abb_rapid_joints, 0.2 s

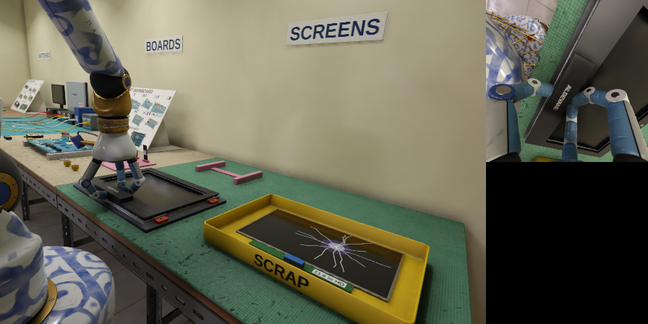R joints -28 -1 2 136 1 42 32, 316 151 9, 4 4 -100, 100 -4 4, 21, tips 0 -29 132, 7 12 129, -5 12 128. Torso joints 376. Base. Camera 30 -413 247, 78 59 -23, 62 -78 8
MoveAbsJ [-27.8,-1.4,2.3,136.4,0.9,41.7,31.7], vmax, fine, tool0;
g_MoveTo 21.1;
Set_thumb [0.0,-28.7,131.6];
Set_index [7.1,11.8,128.6];
Set_middle [-5.5,12.0,128.2];
Set_torso [375.8];
Set_base [0.0,0.0,0.0];

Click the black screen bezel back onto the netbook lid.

MoveAbsJ [-27.8,-0.3,2.3,137.1,0.9,39.8,31.8], vmax, fine, tool0;
g_MoveTo 6.0;
Set_thumb [0.0,-4.8,117.4];
Set_index [-7.8,-4.8,109.8];
Set_middle [8.7,-4.9,110.0];
